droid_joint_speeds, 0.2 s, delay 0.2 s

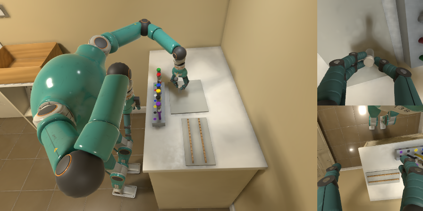R joints 115 72 -66 137 120 -90 3, 278 -142 1078, 0 0 -100, 0 100 0, 126, tips 0 -75 146, 12 74 147, -12 74 147. L joints 70 74 -62 107 83 -82 32, 453 294 862, 1 0 -100, -95 30 -1, 14, tips 0 15 144, 12 -15 145, -12 -17 146. Torso joints 461. Base. Camera 468 -575 1670, -12 65 -75, 99 10 -7

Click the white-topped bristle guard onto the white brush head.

[0.00, 0.00, 0.00, 0.00, 0.00, 0.00, 0.00, 0.00, 0.000, 0.000, 0.000, 0.000, 0.000, 0.000, 0.000, 0.000, 0.000, 0.21, 0.22, 0.20, 0.41, 0.30, -0.30, 0.25, 1.00, 0.000, 0.000, 0.000, 0.000, 0.000, 0.000, 0.000, 0.000, 0.000, 0.000, 0.000, 0.000, 0.00]
